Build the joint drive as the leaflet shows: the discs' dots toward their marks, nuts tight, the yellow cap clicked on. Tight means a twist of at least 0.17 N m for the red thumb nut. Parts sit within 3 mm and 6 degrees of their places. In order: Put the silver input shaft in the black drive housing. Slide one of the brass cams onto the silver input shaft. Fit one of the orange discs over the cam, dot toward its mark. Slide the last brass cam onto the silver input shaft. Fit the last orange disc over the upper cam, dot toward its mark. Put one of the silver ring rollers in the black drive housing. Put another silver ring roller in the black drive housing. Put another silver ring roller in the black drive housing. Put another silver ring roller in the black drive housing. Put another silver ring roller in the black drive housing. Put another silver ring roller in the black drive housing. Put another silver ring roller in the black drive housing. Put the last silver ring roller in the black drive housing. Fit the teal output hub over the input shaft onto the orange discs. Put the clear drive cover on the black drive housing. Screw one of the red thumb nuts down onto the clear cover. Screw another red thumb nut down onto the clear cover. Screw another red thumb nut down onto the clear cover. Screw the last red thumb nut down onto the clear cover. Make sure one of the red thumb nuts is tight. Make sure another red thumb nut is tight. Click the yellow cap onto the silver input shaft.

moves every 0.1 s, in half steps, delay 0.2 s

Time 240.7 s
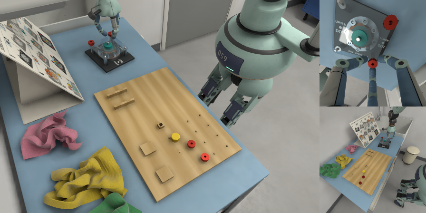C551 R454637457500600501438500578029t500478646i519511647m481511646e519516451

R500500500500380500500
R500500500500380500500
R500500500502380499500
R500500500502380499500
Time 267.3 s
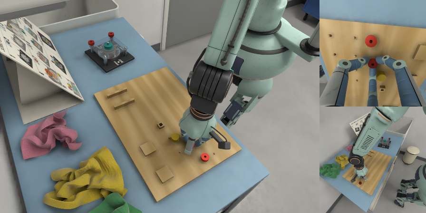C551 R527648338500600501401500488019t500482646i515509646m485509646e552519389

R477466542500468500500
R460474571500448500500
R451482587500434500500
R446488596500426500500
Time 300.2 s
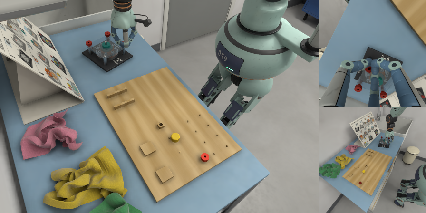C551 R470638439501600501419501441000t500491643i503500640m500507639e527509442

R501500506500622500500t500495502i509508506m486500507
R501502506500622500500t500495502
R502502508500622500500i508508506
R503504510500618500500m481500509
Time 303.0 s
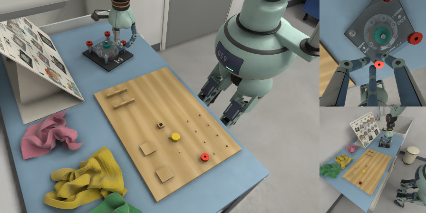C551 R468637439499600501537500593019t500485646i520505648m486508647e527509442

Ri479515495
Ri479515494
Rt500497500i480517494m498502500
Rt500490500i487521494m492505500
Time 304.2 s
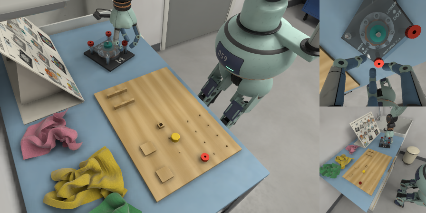C551 R470638440500600500548500588038t500475646i509530642m479512647e527509442

R496502497500500500500i507485502
Ri504485500
Ri502486499
Ri500487499
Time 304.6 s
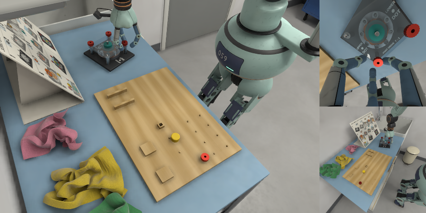C551 R470637440500600500548500588038t500475646i521522647m479513647e527509443

Ri498488498
hold
R499502503i495492498
R500500509i494494498
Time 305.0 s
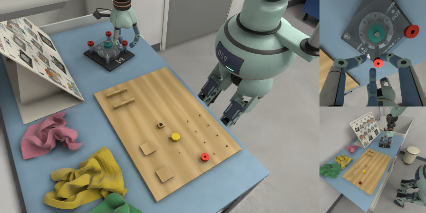C551 R470637440500600501548499588037t500475646i526512648m479513647e527509442

R500500513i495495498
R499500516
R500500513i497499499
Ri498506500
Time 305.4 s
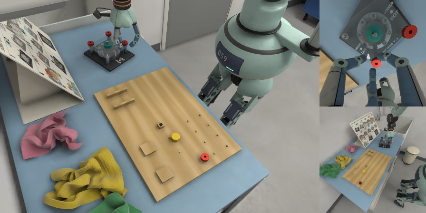C551 R470638442500600500548500588034t500475646i524505646m479513647e527509443

Ri500508501
Ri501507501
hold
R498500501
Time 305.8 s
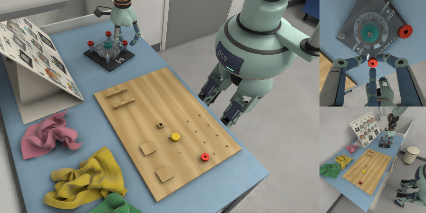C551 R470638444500600500548500588032t500475646i520509646m479513647e527509444

R498498501
R497496499500496500500
R497498499500490500500
R500500500500470500500
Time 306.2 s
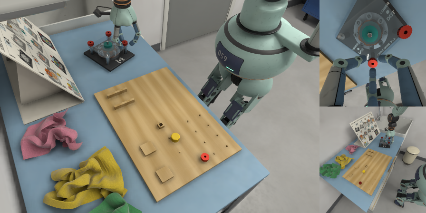C551 R470637444500600500548500588034t500475646i521512646m479513647e527509444

R500500500500444500500
R500500500500418500500
R500500500500400500500
R500500500500392500500
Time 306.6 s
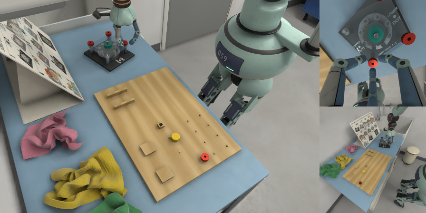C551 R469637444500600500526500597034t500475646i521512646m479513647e527509444

R500500500500390500500
R500500500500392500500
R500500500500396500500
R500500500500424500500
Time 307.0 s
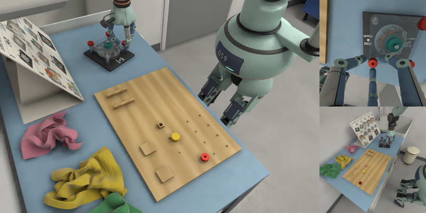C551 R469637443500600500450500587034t500475646i521512646m479513647e527509444

R500500500500466500500
hold
hold
Rt500507500i496498500m504497500
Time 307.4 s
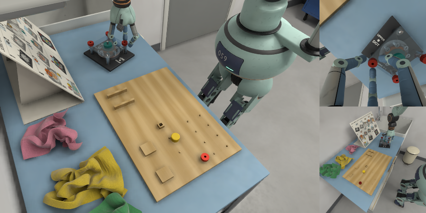C551 R469637443500600500412500548034t500475646i521512646m479513647e527509444

Rt500510500
Rt500504500i496498500m504497500
Rt500505500i496498500m505497500
R500500500500502500500t500499500i496498500m505498500
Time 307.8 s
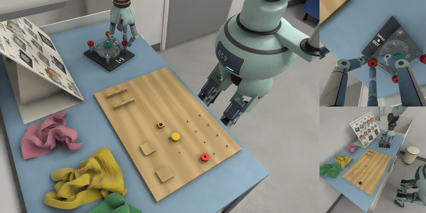C551 R469637443500600500412500548025t500482647i519510646m481510647e527509444

R500500500500504500500i496498500m502499500
R500502500500514500500t500505497i494497497m507496496
R500502500500524500500t500512495i487493493m514492492
R500502500500536500500t500514494i485492491m517490490
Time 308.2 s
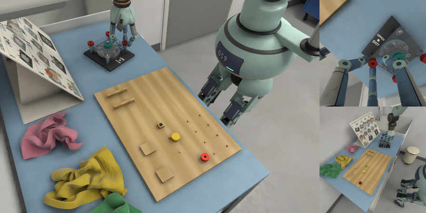C551 R469637444500600500414500551022t500481647i516509647m484509647e527509444

R500502500500546500500t500512495m516491491
R500502500500548500500
R500502500500544500500i485494492
R500502500500528500500
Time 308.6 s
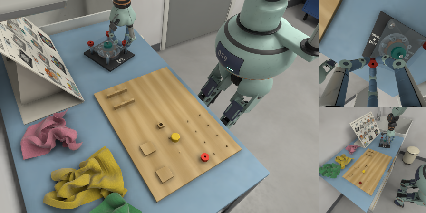C551 R469637443500600500432500573018t500484646i515507646m485509646e526509444

Rt500513494i482493490m517489490
Rt500514493i480492488m519488488
Rt500516491i478490486m521487486
R498500501500506500500t500516492i478491487
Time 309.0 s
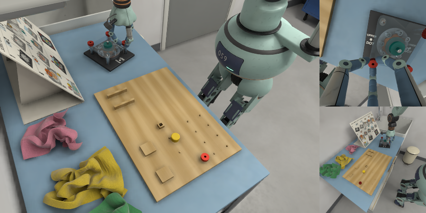C551 R469637443500600500445500584018t500484646i515507646m485509646e526509444

R500500500500534500500
R500500500500564500500t500513494i481493490m519490489
R500500500500578500500t500511494i483494491m516491490
R500500500500574500500m516491491
